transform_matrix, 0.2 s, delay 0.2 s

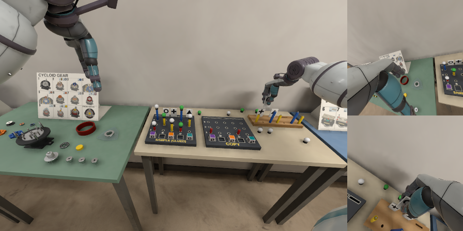R 572 -913 958, -7 0 -100, 83 -56 -5, 0, tips 21 48 153, 34 68 155, 10 68 154. L 717 -41 1208, 0 0 -100, -100 0 0, 119, tips 22 14 152, 30 -130 154, 6 -130 154. Base. Camera 229 -45 1351, 71 -42 -56, -50 -86 0
right matrix: 0.558 0.827 -0.065 0.572 0.829 -0.559 -0.001 -0.913 -0.037 -0.054 -0.998 0.958; gripper: 0.000; thumb: 0.021 0.048 0.153; index: 0.034 0.068 0.155; middle: 0.010 0.068 0.154
left matrix: 0.000 -1.000 -0.004 0.717 -1.000 0.000 0.003 -0.041 -0.003 0.004 -1.000 1.208; gripper: 0.119; thumb: 0.022 0.014 0.152; index: 0.030 -0.130 0.154; middle: 0.006 -0.130 0.154
base: 0.000 0.000 0.000

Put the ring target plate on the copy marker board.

right matrix: 0.559 0.825 -0.082 0.622 0.828 -0.561 -0.013 -0.825 -0.056 -0.061 -0.997 0.949; thumb: 0.024 0.072 0.143; index: 0.031 0.055 0.150; middle: 0.008 0.057 0.149
left matrix: 0.000 -1.000 -0.004 0.717 -1.000 0.000 0.002 -0.041 -0.002 0.004 -1.000 1.208
